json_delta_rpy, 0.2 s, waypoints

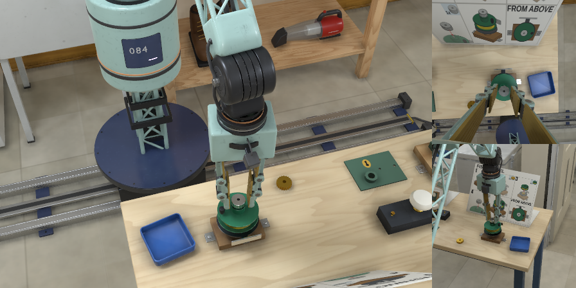R 880 84 138, 0 0 -100, -19 -98 0, 39. Camera 1510 -137 1052, -64 18 -75, 28 96 -1

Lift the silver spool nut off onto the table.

{"arm": {"position": {"x": 0.2, "y": -0.4, "z": -0.9}, "rotation": {"roll": 0.0, "pitch": 0.0, "yaw": -0.3}}}
